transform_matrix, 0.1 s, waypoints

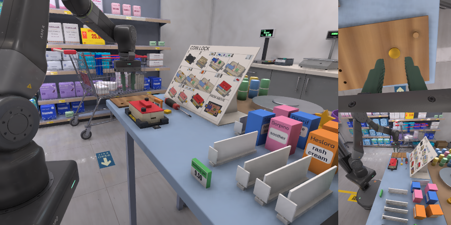R 318 453 74, 0 0 -100, -94 -34 0, 30. Base. Camera 370 -440 266, 14 93 -33, 99 -14 3
matrix: 0.344 -0.939 0.004 0.318 -0.939 -0.344 -0.004 0.453 0.005 -0.002 -1.000 0.074; gripper: 0.030
base: 0.000 0.000 0.000

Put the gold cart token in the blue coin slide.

matrix: 0.335 -0.942 -0.001 0.316 -0.942 -0.335 0.000 0.457 0.000 0.001 -1.000 0.060
